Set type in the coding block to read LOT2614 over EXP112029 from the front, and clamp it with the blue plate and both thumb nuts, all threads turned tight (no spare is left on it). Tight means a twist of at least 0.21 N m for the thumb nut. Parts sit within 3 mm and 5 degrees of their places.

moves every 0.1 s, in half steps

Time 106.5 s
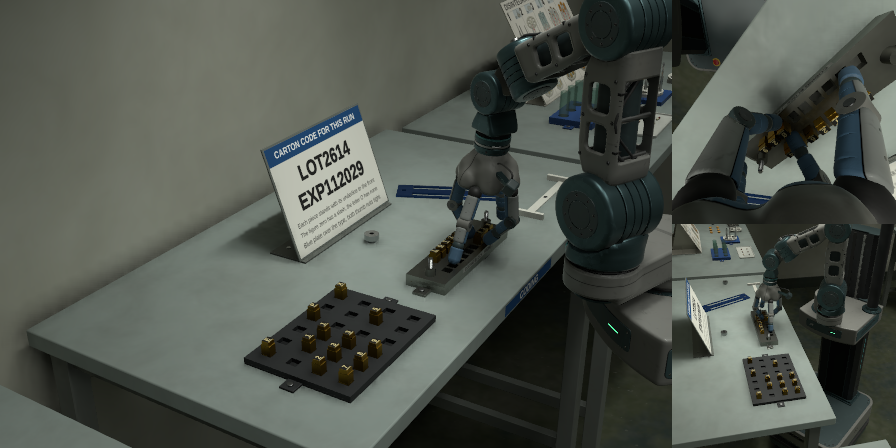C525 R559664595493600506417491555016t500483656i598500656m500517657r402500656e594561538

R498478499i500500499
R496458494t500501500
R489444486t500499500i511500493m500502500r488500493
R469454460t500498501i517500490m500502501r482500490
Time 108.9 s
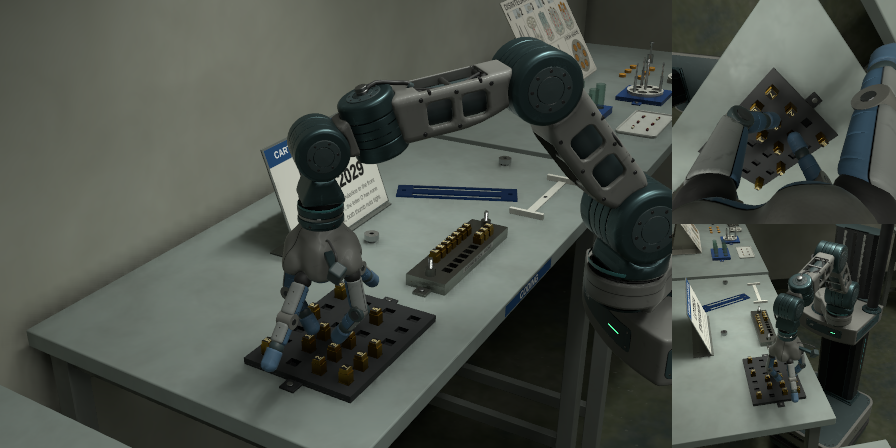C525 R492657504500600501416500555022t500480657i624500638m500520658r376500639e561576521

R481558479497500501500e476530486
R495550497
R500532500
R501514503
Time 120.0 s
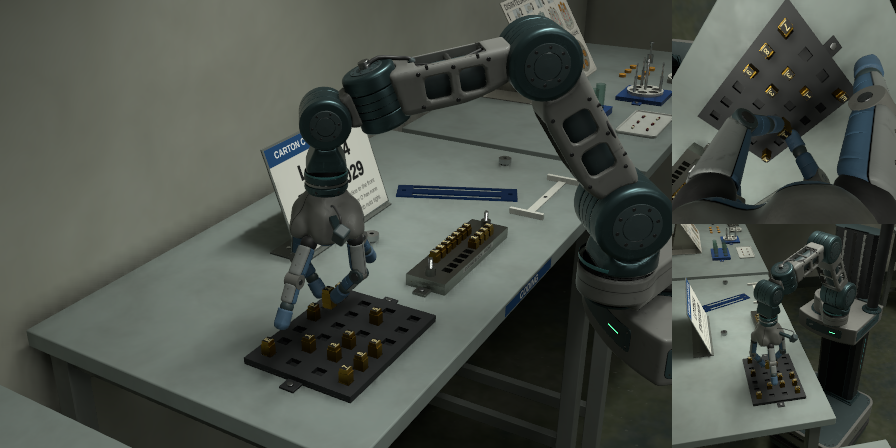C525 R496653529499600501417499555009t500487655i612500648m500515657r388500648e564571531

R574478570506500501500i493500505r507500505e574470503
R581492576508500502500i493500504r507500505
R583500581508500502500i493500504r505500503
R582502581509500500500m500459466r501500500
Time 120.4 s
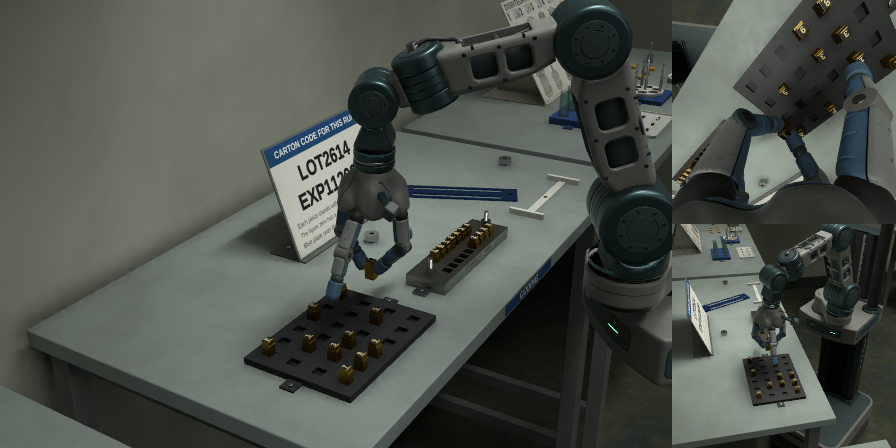C525 R512651545497600506417494555009t500487655i604500653m500515657r395500653e580565532

R583500579509500500500t500525484i495500503r498500499
R583500579508500502500i495500502r501500500
R583500581508500502500r503500502
R583500581509500500500r501500501
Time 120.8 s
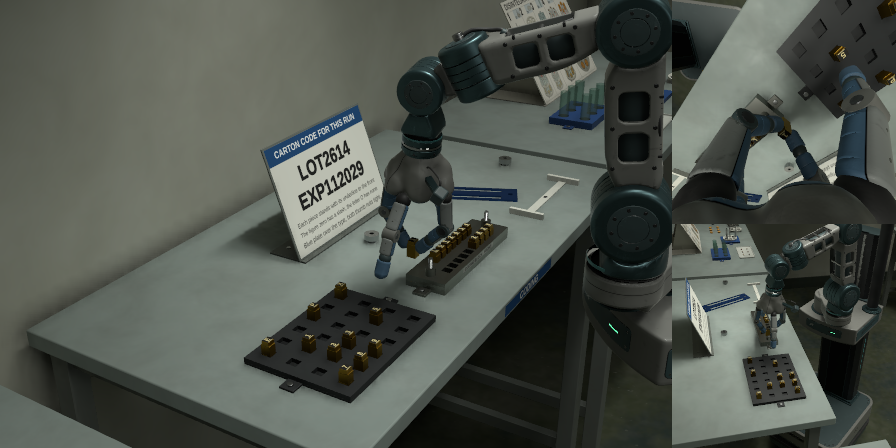C525 R529651562495599511417490554009t500487656i598500655m500514657r396500653e595561532

R583500581509500500500i498500501r502500501
R582500578508500502500r500500499
R581502580508500502500r498500499
R578508577509500500500r501500500
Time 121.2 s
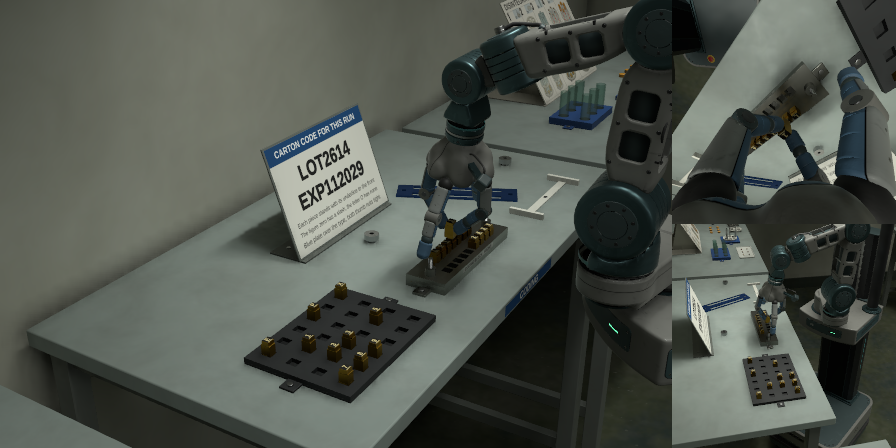C525 R546651579493598516417485553009t500487656i597500656m500514657r395500652e605561529

R560530559r504500502
R538550537504502500500r501500500
R518548518r502500501
R506532505m500459465r503500501
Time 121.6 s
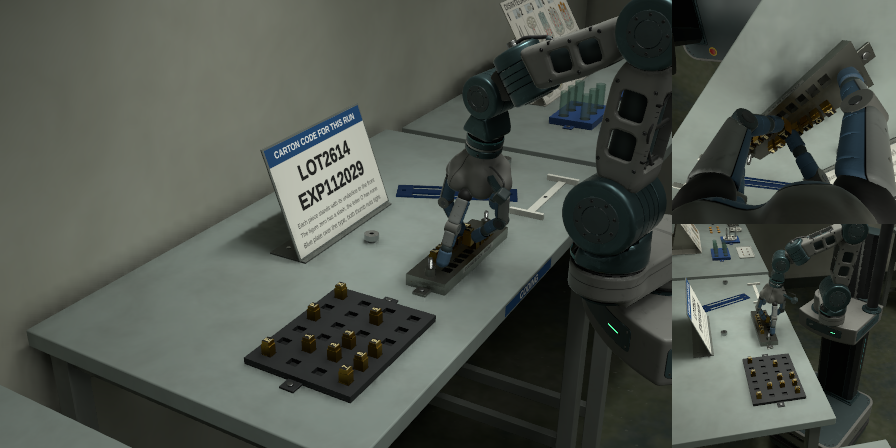C525 R554660586493598519417484554009t500487656i597500656m500514657r398500654e604562529

R502516501
hold
Rr503500501
hold
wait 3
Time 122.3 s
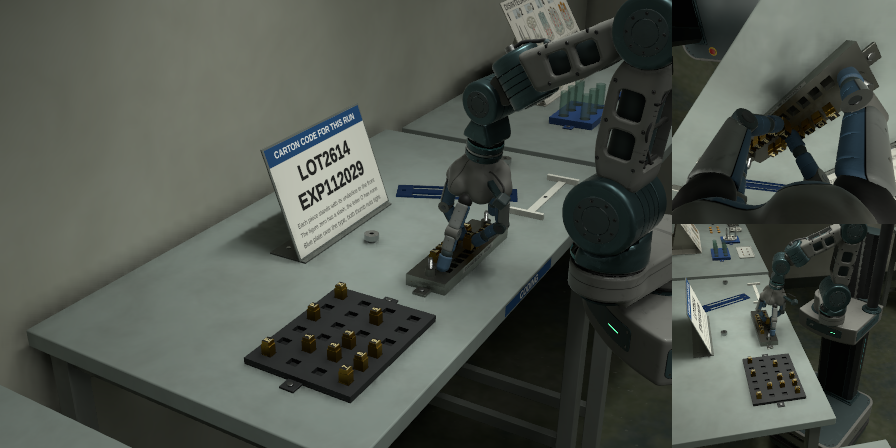C525 R554661586493598519417484554009t500487656i597500656m500514657r403500656e603562530

R501506498502498501500
R501510498504498502500
R502508496503498504500
R500504496
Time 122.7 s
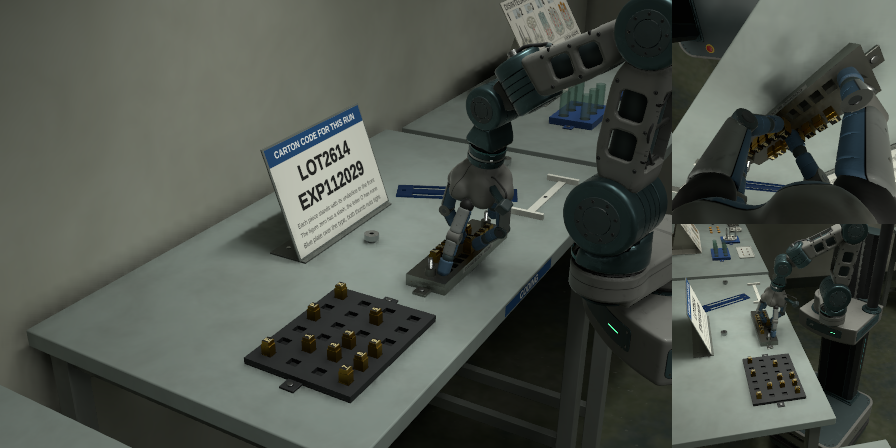C525 R554663585491597520417482552009t500487656i597500656m500514657r403500656e603562529

R500500496500500500500
R502500496496500498500
R500502500488500496500
R500504504481500497500
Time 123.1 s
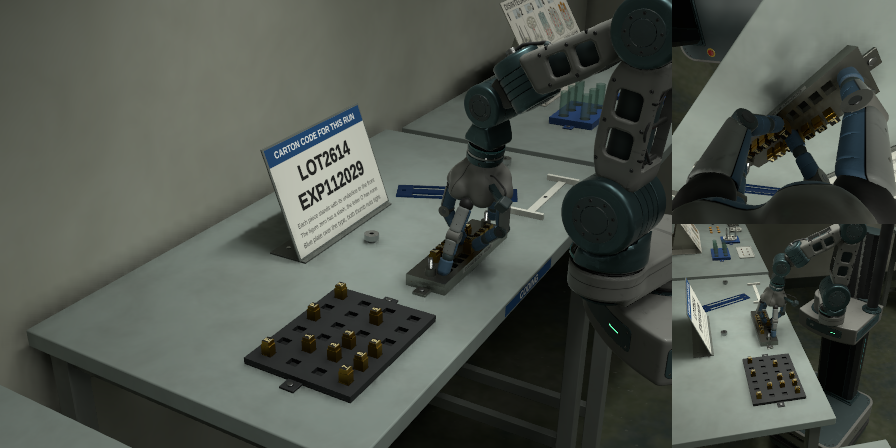C525 R554663585493598516417485553009t500487656i597500656m500514657r403500656e602562530

R501508507480500499500
R501508507483500503500
R500506504
hold
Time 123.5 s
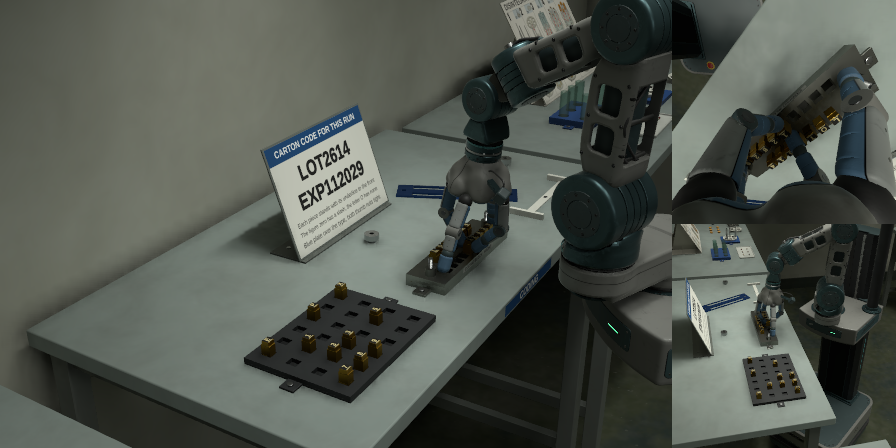C525 R554664586492599506417490554009t500486656i597500656m500514657r403500656e597561534

hold
hold
R500500500t500519489m500466475
R500502500t500507497m500487493
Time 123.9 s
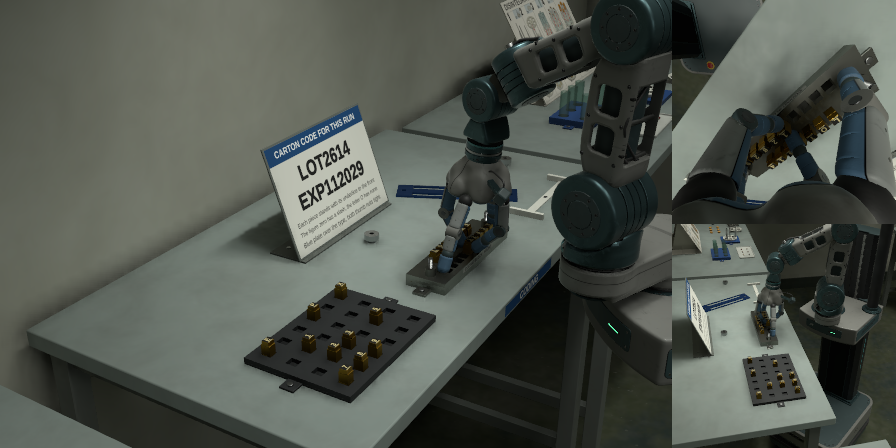C525 R554664586492599507417489554009t500486656i597500656m500514657r403500655e597561534

Rt500499500m500501500
Rt500497500m500503500
R500492500m500503499
R500478500m500502499
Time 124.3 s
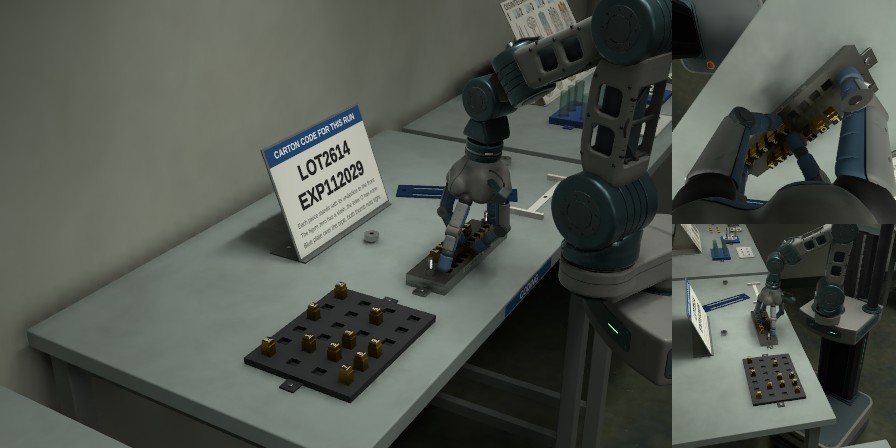C525 R554663586492599506417490554016t500483656i597500656m500518657r403500655e598561534

R494454495i502500499m500502500r498500499
R484440483t500499500i512500493r488500494
R461454458498500499500t500498501i515500492m500502501r485500492
R436478435496500498500t500497501i515500491r482500489
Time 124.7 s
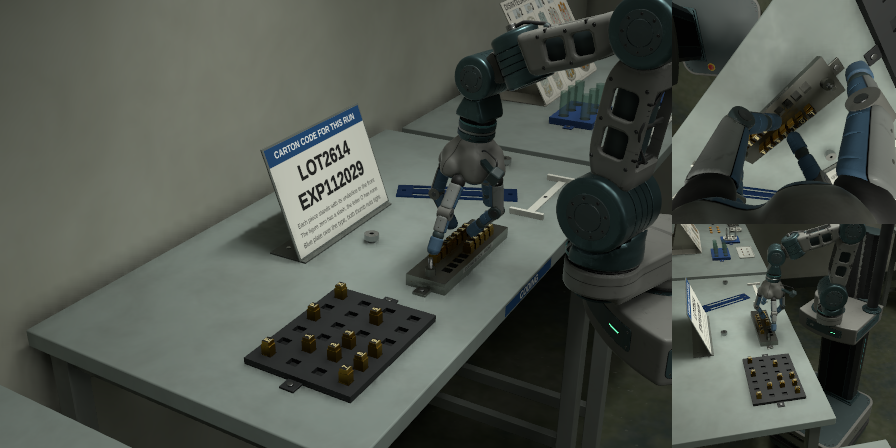C525 R548654580492599506417490555019t500482657i608500650m500519657r392500650e602562530

R424494424497500496500i514500490r484500489
R421500421497500496500i513500490r488500490
R421502421i510500492r492500493e465500507
R421502421496500498500i507500495
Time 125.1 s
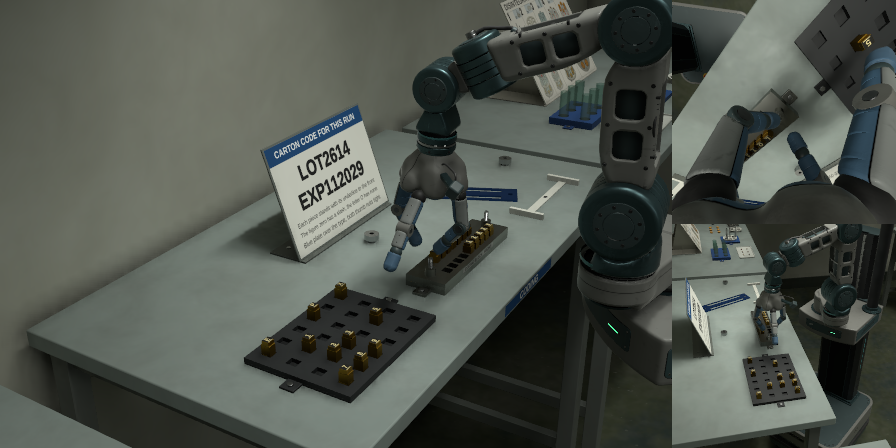C525 R532653563495600505417493555021t500480657i621500640m500520657r378500640e597561533

R422500419
R421500421496500498500r499500499
R421500421r499500499
R423502422496500498500
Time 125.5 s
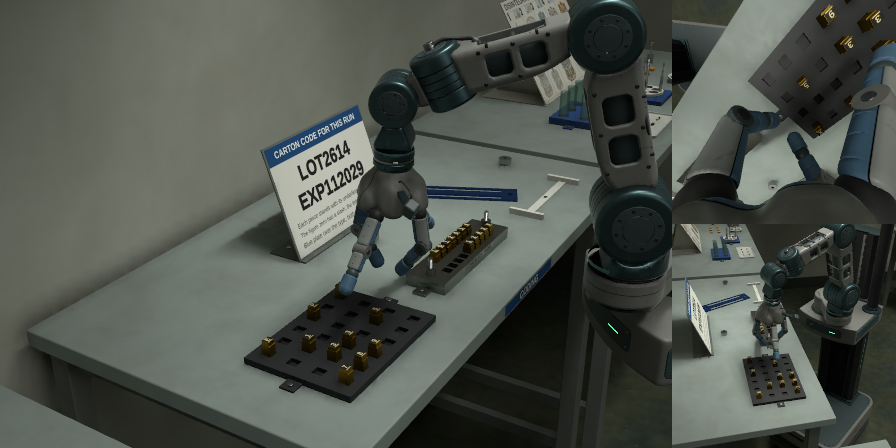C525 R515653546497600503417496555021t500480657i624500638m500520657r376500639e586563533

R422502423
R421502425496500498500
R420500422
R420502422496500500500
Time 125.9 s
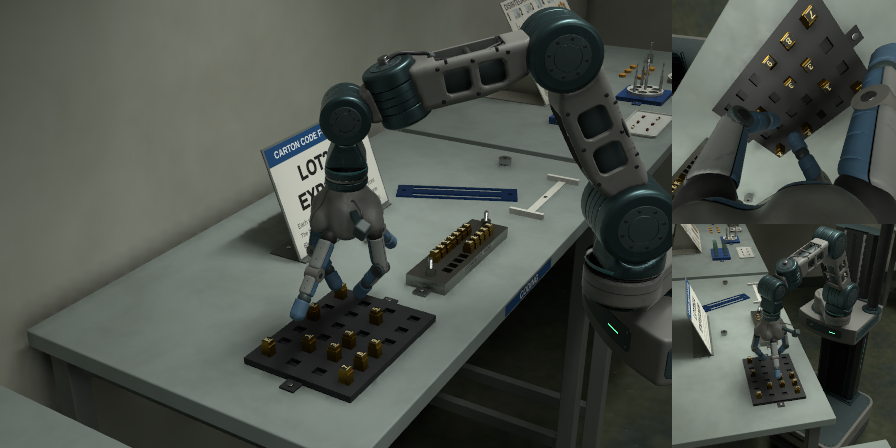C525 R499653529499600502417498556021t500480657i624500638m500520657r376500638e571568531

R424508424496500498500
R433520433
R453544455
R477560479
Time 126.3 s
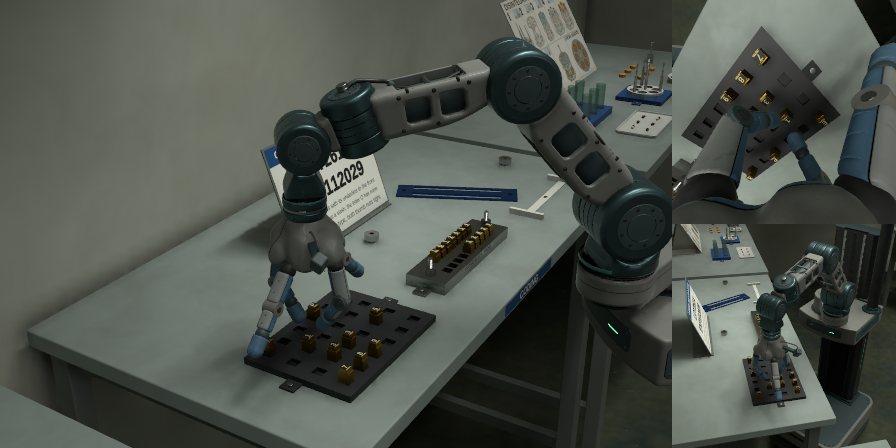C525 R487660517501600501417500556021t500480657i624500638m500520657r376500638e557577526

R493552496
R497534501497500501500
R499516502
hold
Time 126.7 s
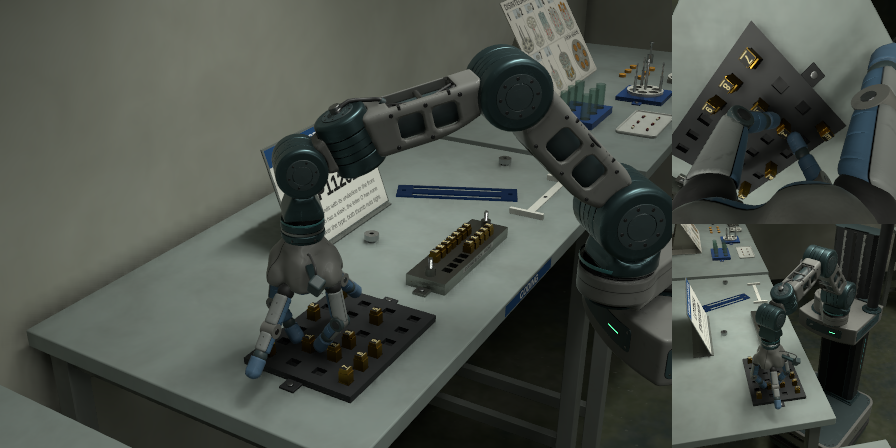C525 R486666517501600500417500556021t500480657i624500638m500520657r376500638e554579526

hold
hold
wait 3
R500502500t500504500m500495500
hold
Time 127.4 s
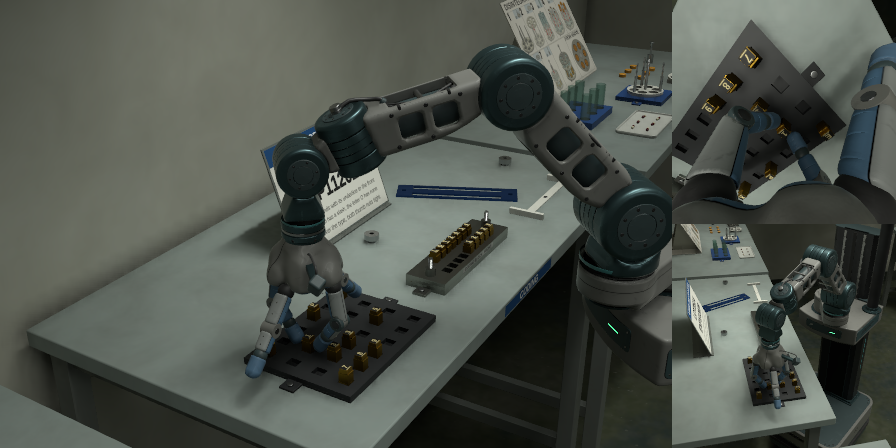C525 R486666517500600500417500556018t500482657i624500638m500518658r376500638e554579526

R500502500t500504500m500495500
Rt500505500m500495500
Rt500505498m500492496
R500496500t500515491i497500502m500476485r503500502
R500486500t500524483i494500505m500462471r506500505
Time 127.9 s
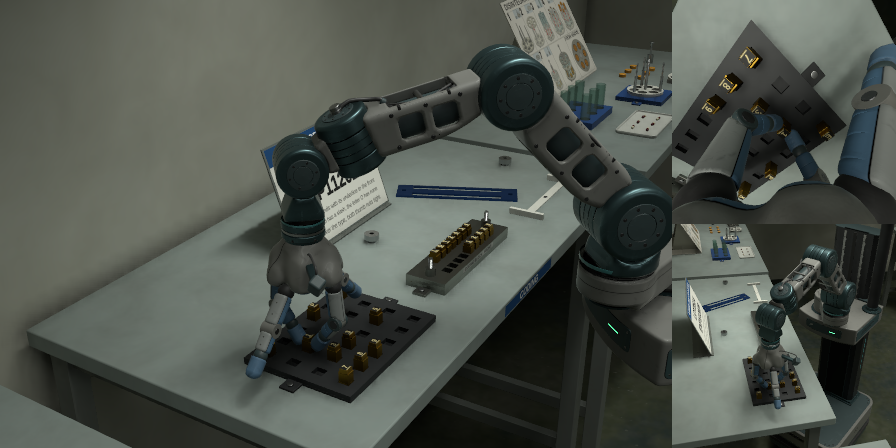C525 R486666517500600500417500556010t500485657i622500640m500514657r377500639e554579526

R500470500t500527481i493500506m500460467r507500506
R502454501i493500505m500460467r507500505
R504442506i493500505r507500505
R525442526502500501500i493500505r507500505
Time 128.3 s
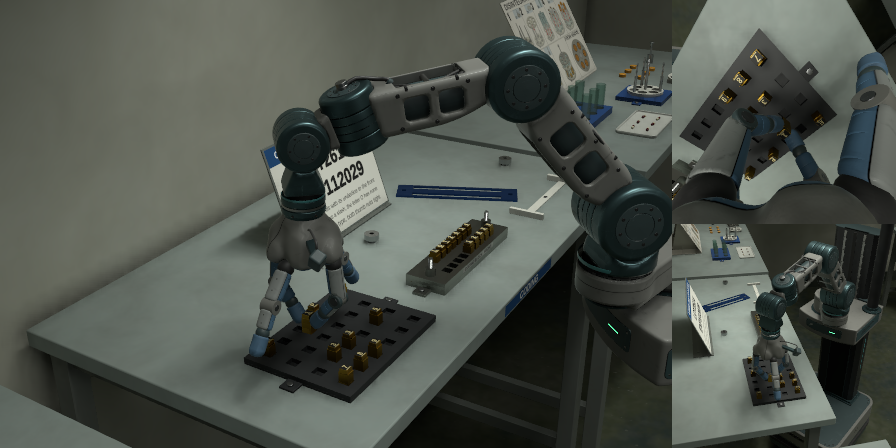C525 R487656518500600500417500556009t500486656i614500646m500514657r386500646e556577527

R548452548504500502500t500525483i493500505r507500505e557466506
R566470564505500503500i493500505r507500505
R574490572508498502500i493500504r507500504
R576500576509500500500i493500504r507500504
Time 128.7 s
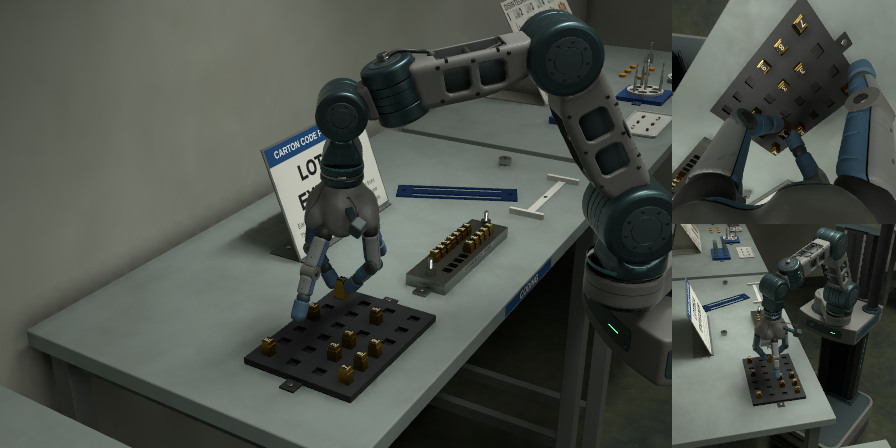C525 R501651531498600504416496555009t500486656i606500651m500514657r394500651e570569529

R578500577507500499500i493500504r508500504
R578500577506500501500i493500504m500459466r508500504
R578500577508500502500
R578500577508500502500
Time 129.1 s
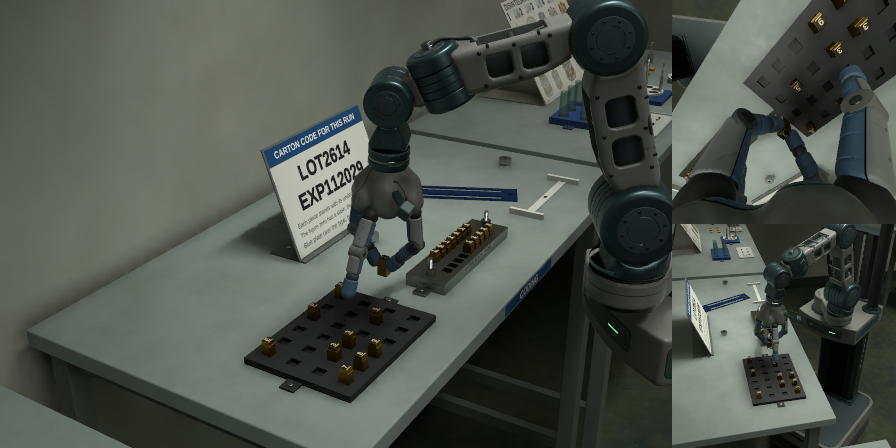C525 R517651548496600508417492555009t500486656i599500655m500514657r402500655e585563532

R576500576509500500500
R576500576509500500500
R576500576508500502500
R578500577506500501500
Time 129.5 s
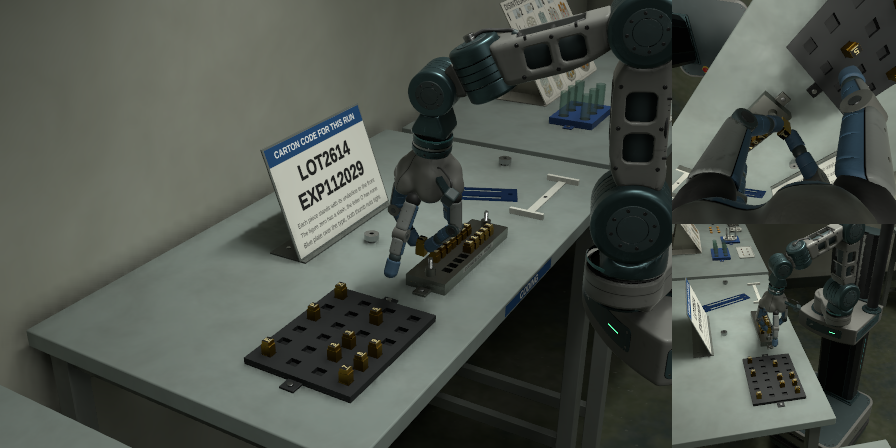C525 R533651564494599513417488554009t500486656i598500656m500514657r402500656e598561531

R578500577507502499500
R574504575509502500500
R572512571508500502500
R554530554
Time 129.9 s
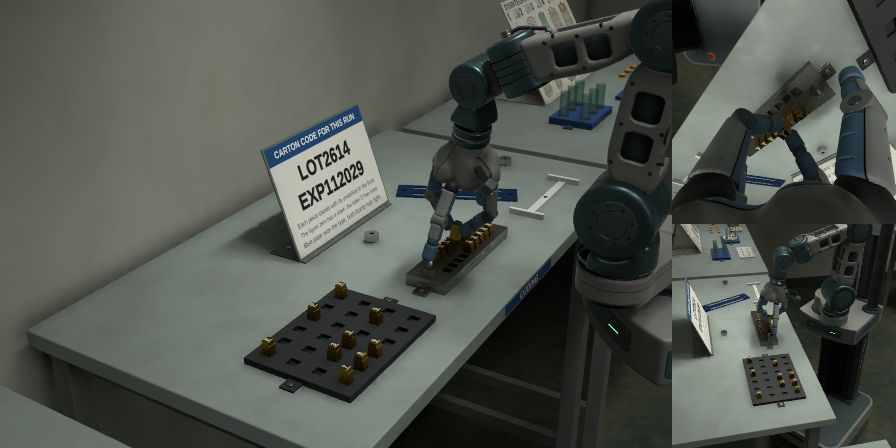C525 R548653579493598518417484553009t500486656i598500656m500514657r402500656e607562528

R530548533503500499500
R512546512
R504530504
R500514500
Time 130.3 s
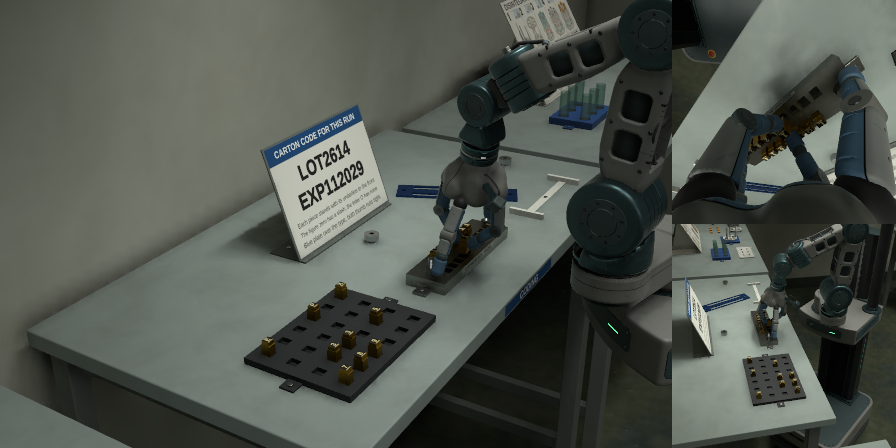C525 R551661582493598519417484553009t500486656i598500656m500514657r402500656e604562529

hold
hold
hold
hold
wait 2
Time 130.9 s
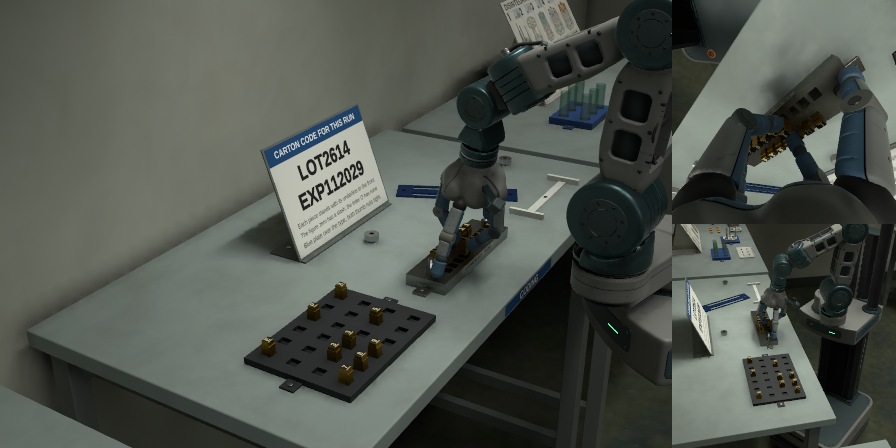C525 R551661582493598519417484553009t500486656i598500656m500514657r402500656e604562530

R502506501502500501500
R502510501504502502500
R502508496
R501504494
